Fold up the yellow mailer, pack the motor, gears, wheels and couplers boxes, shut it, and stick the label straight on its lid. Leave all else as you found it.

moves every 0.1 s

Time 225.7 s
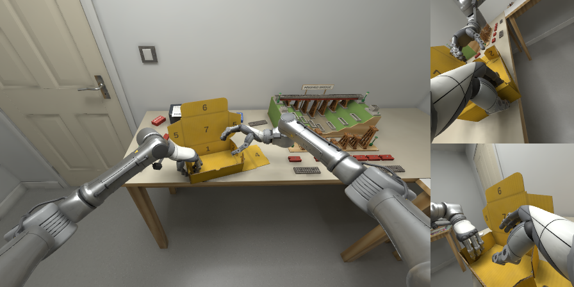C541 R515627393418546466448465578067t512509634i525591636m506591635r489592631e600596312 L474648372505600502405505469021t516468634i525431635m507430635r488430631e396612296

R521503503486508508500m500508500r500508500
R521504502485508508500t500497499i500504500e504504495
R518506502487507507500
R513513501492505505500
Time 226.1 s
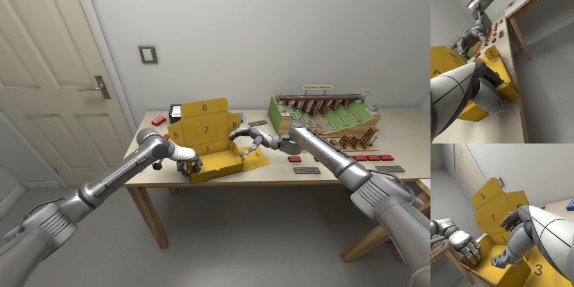C541 R524629394410530468461477589077t511504634i525597636m506597635r489598631e603599308 L474649372505600502405505469021t515468634i525431635m507430635r488430631e396612296

R506513500496502503500
R502506499498501501500
Lm500502500
Li499501500
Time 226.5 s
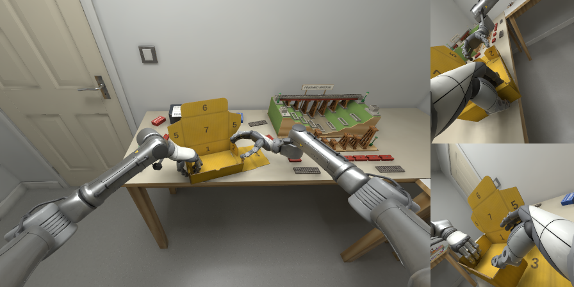C541 R525632395409527469462478590077t511504633i525597636m506597635r489598631e602601307 L474649372505600502405505469021t516468634i525431635m507430635r488430631e396612296

hold
Lt500498499
R499499499
R498499499 L500499498
Li501501500
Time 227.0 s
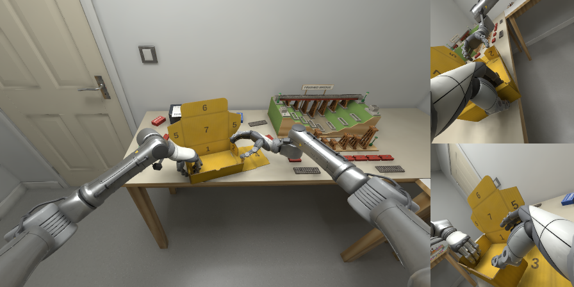C541 R524632395409527469462478590077t511504633i525597636m506597635r489598631e602601307 L474649372505600502405506469021t516468634i524431635m507431636r488430631e396612296

hold
hold
R500500499
R500503499
R499504499
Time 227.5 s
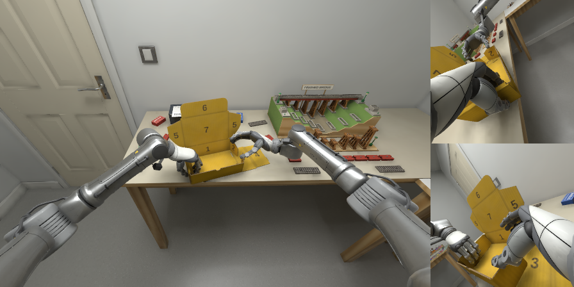C541 R524633395409527469462478590077t511504633i525597636m506597635r489598631e601601308 L474649372505600502405505469021t516468634i525431635m507431635r488430631e395612296

R499503499t500501500 L499499499i500500501m499501499
R500502498
R500502498
Lt500499500
